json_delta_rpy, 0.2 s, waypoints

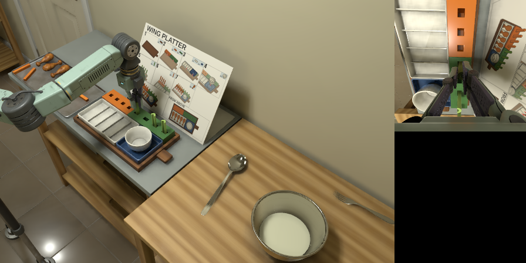R 635 -409 97, 0 0 -100, 100 2 0, 9. Base. Camera 28 -1244 1035, 51 45 -74, 66 -75 0

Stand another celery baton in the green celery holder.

{"arm": {"position": {"x": 0.0, "y": 0.0, "z": 5.5}, "grip": 0.06}, "base": {"forward": -0.4, "left": -0.5, "turn_left": 0.0}}
